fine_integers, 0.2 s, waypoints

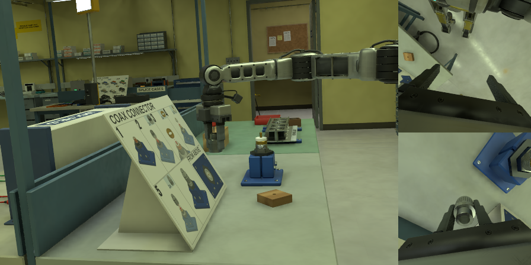R 404 -572 99, 0 0 -100, -25 97 0, 41. L 246 133 379, 0 0 -100, 0 100 0, 110. Camera 955 638 347, -38 -91 -15, -92 39 -7
40436,-57222,9886,-3945,31125,-32,4149,24611,13275,37864,-29,31405,-9,11000

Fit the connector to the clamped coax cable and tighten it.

39451,-56102,14545,-6512,30684,-32,2893,24595,13286,37862,-46,31403,-19,11000
